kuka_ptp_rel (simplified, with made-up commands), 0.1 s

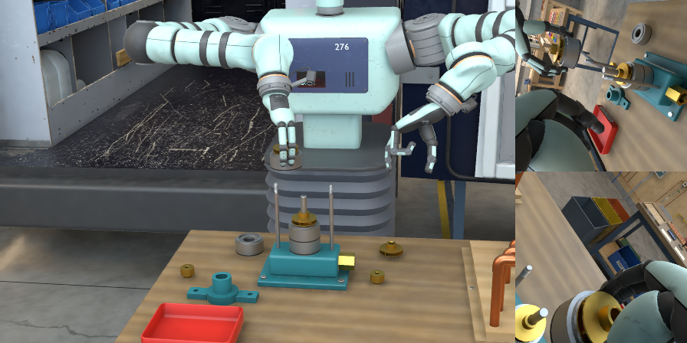R joints 94 48 -75 110 88 -87 98, 494 -34 243, 0 0 -100, 97 26 0, 53, tips 12 6 105, 18 72 106, 3 72 105. L joints 88 74 -82 99 137 -51 -60, 532 193 238, 42 -4 -91, 9 100 0, 36, tips 12 -6 104, 13 -73 105, 5 -36 62. Torso joints 301. Base. Camera 1831 192 673, -93 -20 -32, -19 98 -4

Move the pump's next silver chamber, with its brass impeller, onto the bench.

R: PTP_REL {A1 -1.61, A2 4.16, A3 0.46, A4 3.39, A5 -0.50, A6 1.02, A7 -1.09}
R: GRIP(38.8)
L: PTP_REL {A1 -0.07, A2 0.04, A3 0.04, A4 -0.04, A5 0.09, A6 -0.03, A7 -0.12}
L: GRIP(36.1)
